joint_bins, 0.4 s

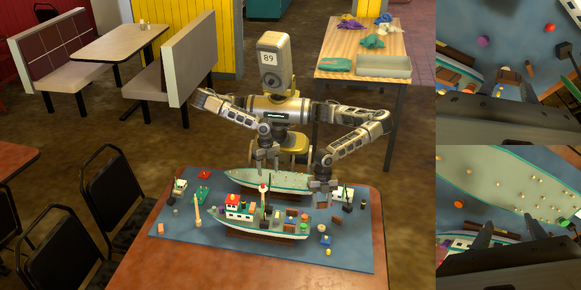R joints 124 17 -110 117 -73 63 -123, 348 3 161, 15 10 -98, -59 81 0, 66. L joints 115 50 -121 108 -88 71 -109, 462 242 107, 16 5 -99, -29 96 0, 45. Torso joints 313. Base. Camera 1723 229 1212, -80 -26 -55, -27 96 -6

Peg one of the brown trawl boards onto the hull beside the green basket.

136 188 99 158 109 128 133 154 142 117 140 180 133 134 154 82 129 128 128 128
